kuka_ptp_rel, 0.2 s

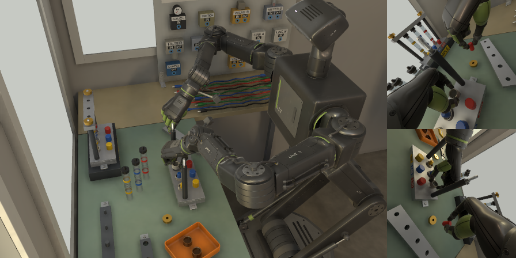R joints 87 64 -91 130 -128 59 -156, 452 -194 98, 27 -21 -94, 70 71 4, 3, tips 16 33 125, 16 57 126, 7 45 64, -10 42 57, -22 41 52. L joints 91 23 -103 105 57 -48 60, 466 -54 49, -3 -10 -99, -77 64 -4, 11, tips 15 -29 124, 16 -65 125, 7 -45 63, -10 -42 56, -22 -42 51. Torso joints 366. Base. Camera 625 874 959, -18 -76 -63, -97 24 0

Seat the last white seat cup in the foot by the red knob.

R: GRIP(0.0)
L: GRIP(0.0)
